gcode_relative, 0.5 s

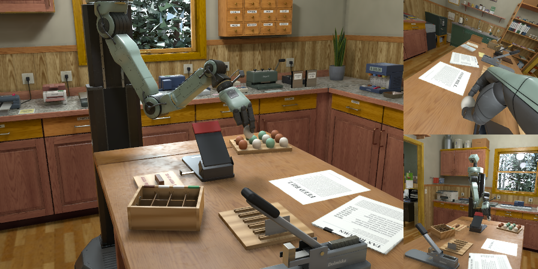R 612 406 182, 2 31 -95, 100 -3 1, 17, tips 20 31 149, 20 80 150, 8 54 76, -13 51 68. Base. Camera 1932 -252 574, -91 32 -27, 34 94 -2

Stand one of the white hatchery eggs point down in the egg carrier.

G91 G1 X94.6 Y-74.2 Z0.2 A0.0 B-0.1 C-6.1 S1.7
